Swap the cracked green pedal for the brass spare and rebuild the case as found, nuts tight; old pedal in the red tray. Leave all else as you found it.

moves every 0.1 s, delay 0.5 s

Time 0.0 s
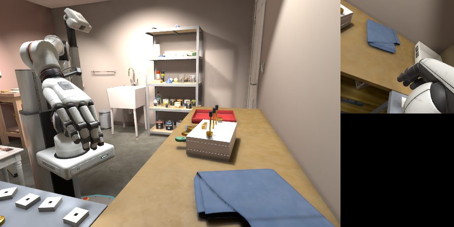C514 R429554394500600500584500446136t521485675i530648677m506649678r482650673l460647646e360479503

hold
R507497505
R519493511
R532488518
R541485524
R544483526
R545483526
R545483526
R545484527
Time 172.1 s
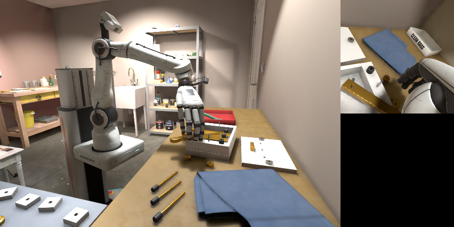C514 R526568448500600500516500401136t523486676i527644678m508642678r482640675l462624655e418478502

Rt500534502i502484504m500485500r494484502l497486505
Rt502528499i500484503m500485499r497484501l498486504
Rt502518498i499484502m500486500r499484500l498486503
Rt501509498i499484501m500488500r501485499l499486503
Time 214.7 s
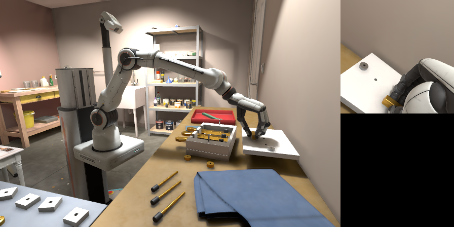C514 R591572449516599494595483473010t522553676i531584679m506583679r482578673l461580655e453491489

R497469500
R492467503
R486468507
R477479511500501499500
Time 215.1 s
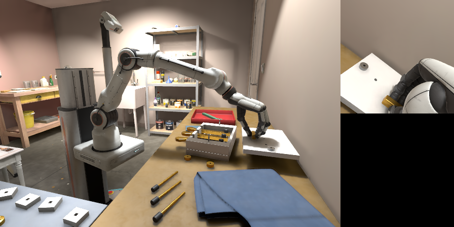C514 R591571449516599495595483473010t522553676i531584679m506583679r482578673l461580655e452491489

R470491514500502500500
R467497516500502500500
R467497517
R467498516500502500500
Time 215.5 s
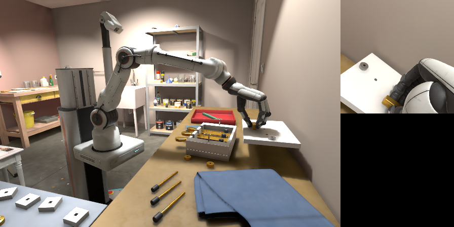C514 R590560450516598495595483473010t522553676i531584679m506583679r482578673l461580655e449489490

R467499517t504529488i498480492m501487494
R467498517500502500500
R467498516
R467498516500501500500
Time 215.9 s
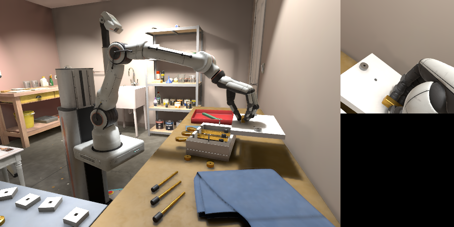C514 R579555456517598494594482470010t522553676i531584679m506583679r482578673l461580655e438483495

R468498516501502500500
R469498516
R471498514500501501500
R475499513500501501500
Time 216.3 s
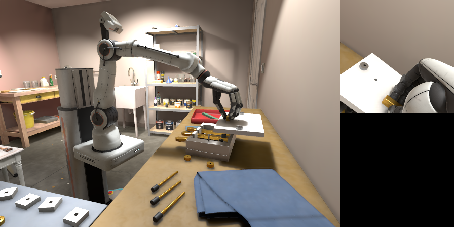C514 R565555463517598494593482468010t522553676i530584679m506583678r482578673l461580655e424479500

R479499511500501500500
R484502507500501500500
R490504504
R495503502
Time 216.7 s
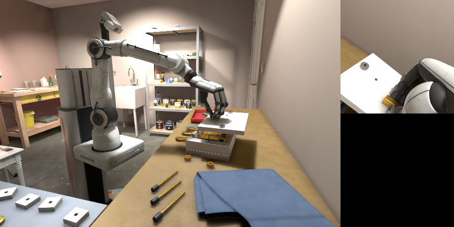C514 R551555470517598494592482466009t522553676i530584679m506583678r482578673l461580655e410477505

hold
R499498500
hold
hold
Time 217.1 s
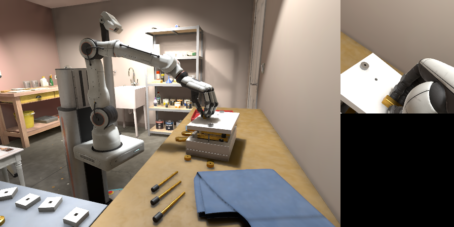C514 R542556475516598494592482464009t522553676i530584679m506583678r482578673l461580655e400478507

R499499499500499499500
R499502499500498499500
R499503499
R499503499499499499500
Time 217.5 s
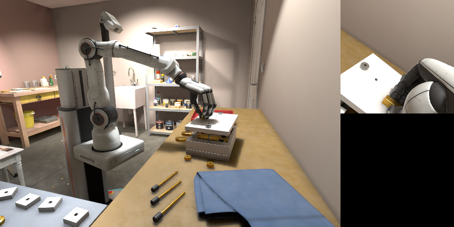C514 R541557476516599494592483464009t522553676i530584679m506583678r482577673l461580655e400478507

R499503499
R499503499t503528489i498479492
R499502500
R498503500500500499500
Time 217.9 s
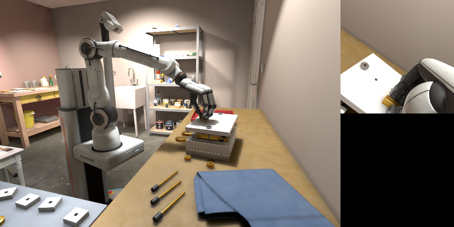C514 R541558475516599495592483465009t522553676i530584679m506583678r482577673l461580655e400478507

R498503500
R499503499
R499503499
R499503499
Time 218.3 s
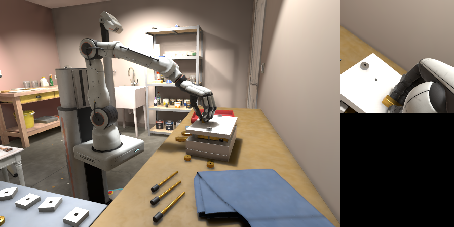C514 R541561475516599494593483466009t522553676i530584679m506583678r482577673l461580655e401478506

R499502500
R499502500
R499503500
R499504500
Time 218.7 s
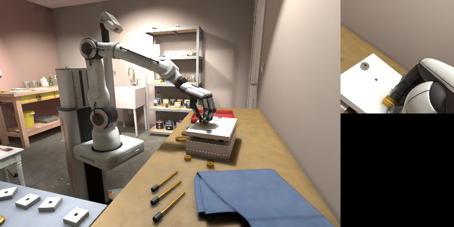C514 R541563475516599494593483466009t522553676i530584679m506583678r482577673l461580655e401478506

R498503500
R498503499
R499502499
R499502499
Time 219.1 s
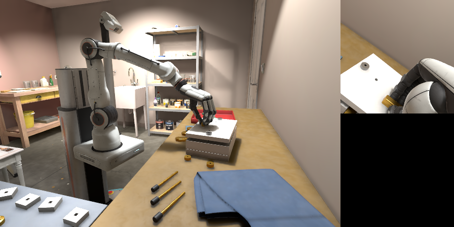C514 R541565475516599494593483466009t522553676i530584679m506583678r482577673l461580655e402477506

R499500500
hold
hold
R499498500
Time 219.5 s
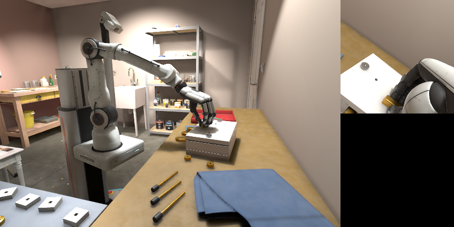C514 R541568475516599494593483466009t522553676i530584679m506583678r482577673l461580655e403477506

hold
hold
hold
Rt502527489i499479491m500487493
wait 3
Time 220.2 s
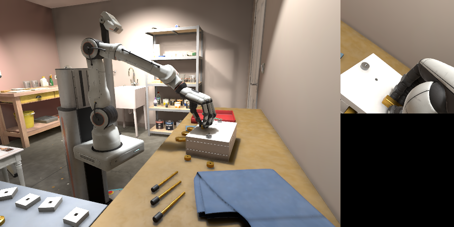C514 R541569476516599494593483466009t522553676i530584679m506583678r482577673l461580655e403477506

R499499500500500500500t502519494i499485495m501491496
Rt500506499i500496499m500497499
Rt500499500i500501500m500501500r500501500l500501500
Rt500499500i500501500m500501500r500502500l500502500
Rt500498499i500502499m500502499r500503500l500503500
Rt500497500i500502500m500502500r500503500l500503500
Rt500493500i500506500m500506500r500508500l500508500
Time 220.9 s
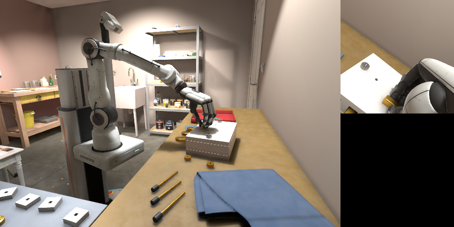C514 R541569476515599495593484466010t522552676i530584678m506583678r482577673l461580655e404477506

Rt500485501i500510500m500510500r500515500l500510500
R499500499t500482500i500509499m500510499r500515500l499515500
Rt499483500r500511500l500511500
Rt499487500i500502500m500503500l500508500
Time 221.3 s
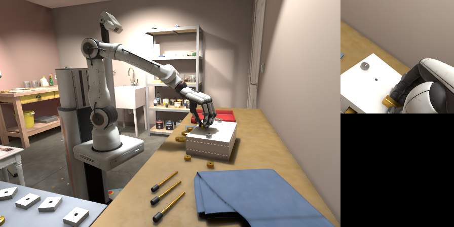C514 R541569476515599495593484466014t522550676i530587678m506585678r482580673l461582655e403477506

Rl501503500
R498500500t499493501
R498494499t499495502
R499487499
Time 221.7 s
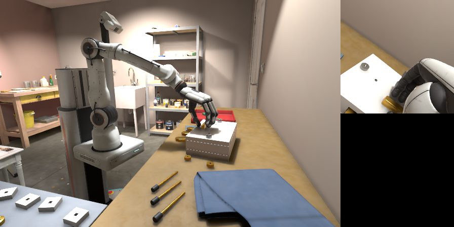C514 R541568476516599495593483466037t522538676i530596678m506595678r482595673l460596655e403477506

R500483499t500504501
R499486500t501507500
R499492500t501507499
hold
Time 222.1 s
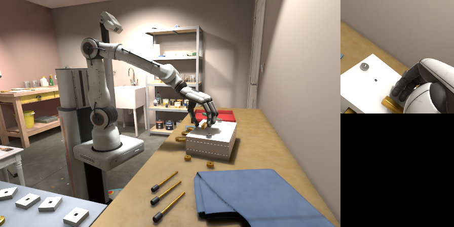C514 R541568476515599495593484466046t521530676i530598678m505597678r482598673l461601655e403477506

R499499499t500502500
hold
hold
Rt499494501i499508502m500493496r500498499
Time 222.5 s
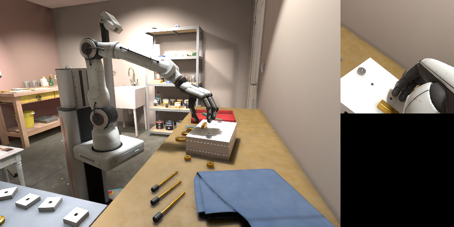C514 R541562476516599495593483466044t521532677i530598678m506597678r482598673l461601655e401478506

Rt499478503i497525504m501475478r501480488l502490497
Rt500463501i494536501m502465450r503460460l506469482
Rt501461498i493535497m503474438r503464439l510454452
Rt501470495i495526494m502490459r503482439l507468439
Rm501501479r501498463l502489452
Rt500493498m500501493l500502478
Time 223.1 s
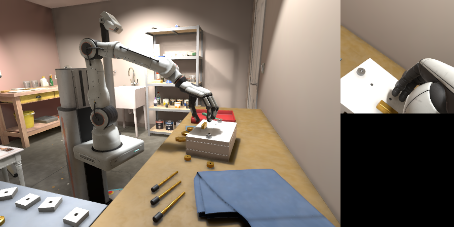C514 R541562475516599495593483466042t521534677i530599679m506596677r482598673l461601655e401478506

Rm500501495r500501496
Rl500500498
R499498499t500510502i500489502r500500499l500500498
R497489496t500516502i500483502
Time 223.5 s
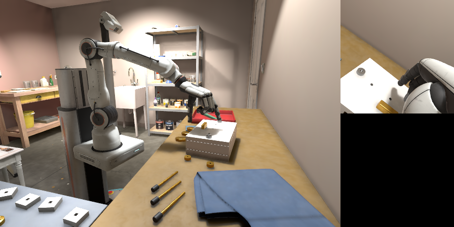C514 R541562475516599494593483466089t521491677i522642678m508560613r486556610l470554608e401478506

R494483489501502501500t500517501i500482501
R486489474502504502500t500512500i500486500
R479499460502506504500t500511500i500487500
R474505452502507505500t499513500i499486500
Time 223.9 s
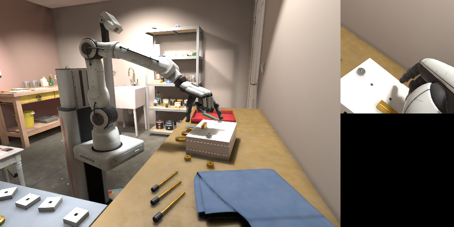C514 R541562475516599494593483466100t521484675i522648676m509562605r486557594l470555586e401478506

R474506451502508505500t500513500i500486500
R475509452502508505500t500511500i500487500
R476514454501507505500t500510500i500488500
R478524459501506505500t500510500i500489500
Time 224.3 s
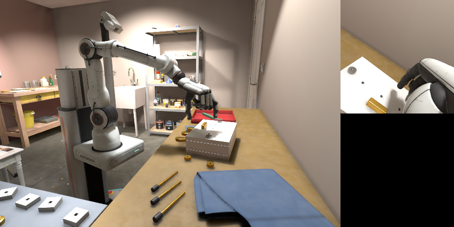C514 R537557468513599496591486462069t522504677i522626678m509562605r486557594l470556585e399478507

R481534467501505504500t500510500i500496500
R486542475500504503500t500510500i500496500
R492541485499503502500t500499500i499500500
R496534493t501507499i501489499m500500498r500500498l500500498
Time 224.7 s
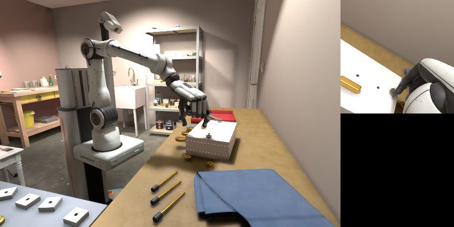C514 R526561447506600499587494452045t521519677i522608678m509562605r486557594l470556585e401478508

R498523498t500502500i500498500m500500501r499500500l501500500
R499512500t500505500i500498500m500500501
Rt500505499i500496499m500500501r500500501
R499499500t501516496i501484496m500500496r500501496l500501497
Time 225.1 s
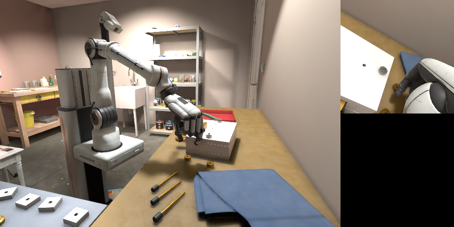C514 R519576434501600501584499446029t521531677i522601678m509562605r486557594l470556585e408477505

Rt500502500i500499500m500501500r501500500l500499500
R499501500t500507499i500495499m500500498r500500498l500500498
R500506500t499492502i498510502m500500503r500500502l500500502
R500511500
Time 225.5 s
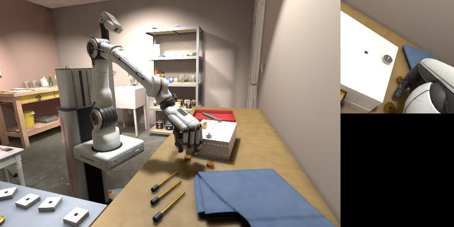C514 R518585433501600500584499445025t522534677i522597678m509562605r485557594l470556584e411477502

R499513500r500500502
R499511500i500503501
R499505500
hold
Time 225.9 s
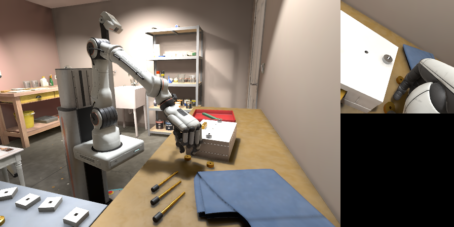C514 R518585433501600500584499445012t522542675i522590676m509562603r486557592l470555583e411477502

hold
Rt500503500i499496500
Rt500505500i499495500
Ri500494500
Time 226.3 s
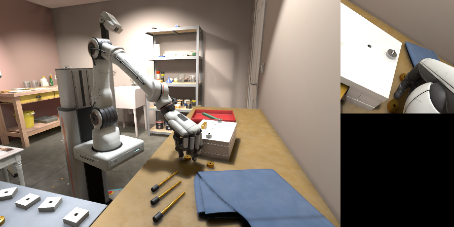C514 R518590433500600500584499445023t521536676i521597678m509562606r486557594l469556585e414478501

Rt500504500i500494500
Rt500503501i501494500
Rt500503501i501494500
Rt500504500i501494500
Rt500502499i500497499
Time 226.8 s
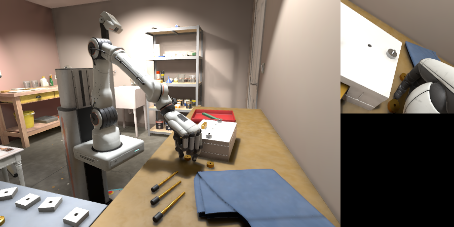C514 R518590433501600500584499445019t521538676i521595678m509562606r486557594l469556585e414478501

Rt501507498i501493498m500500498r500500498l501500498
Rt501513496i501489496m500499495r500500496l501501496
Rt501515496i502487496r500500496
Ri502487496m500500495r500500496l501501496
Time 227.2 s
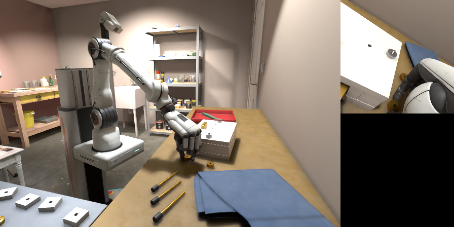C514 R518590433501600500584499445012t521542677i522589679m509562606r486557594l469556585e414478501

Ri502486496m500500495r500500496l501501497
Rr500500496l501501497
Rt501514496m500500496r500501496l500501497
R500497500m500500496r500501496l500500497
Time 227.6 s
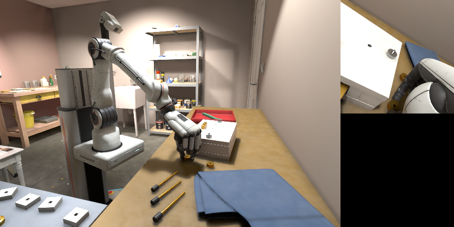C514 R518590433501600500584499445009t522543676i522587678m509561602r486557591l470557582e414478501

R500486500m500500496r500501496l500500497
R500472500m500500496r499501496l500501497
R501459501500498500500
R503453502500495501500m500501497r499502498l500501498
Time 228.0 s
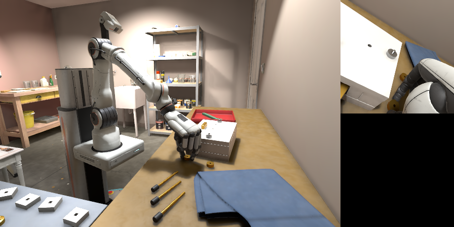C514 R518590433501600500584499445009t522544676i522586678m509561597r486557586l470558578e414478501

R509451503501490500500
R513457505501486500500m500502498r500502499
R516471506501483500500
R517484507501482500500
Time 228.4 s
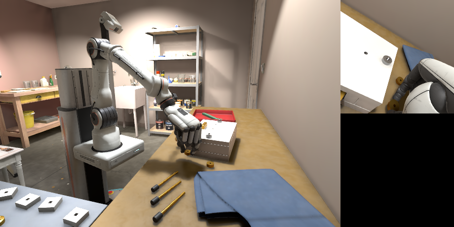C514 R518582433501600499584499446009t522544676i522587678m509562592r486558581l469559574e411477502

R518493506501482500500
R518497506501482500500
R517500506501481499500
R517500507501481499500
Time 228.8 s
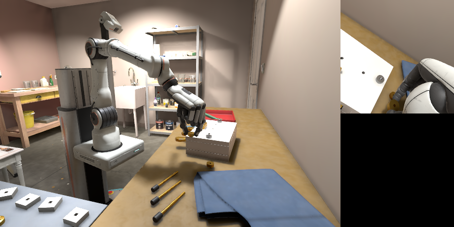C514 R523563434501600499592499460010t522544676i522587678m510563589r486560580l469559572e409477504

R517499507501482499500
R517499506501483499500
R515500505501484500500
R512502505501486500500
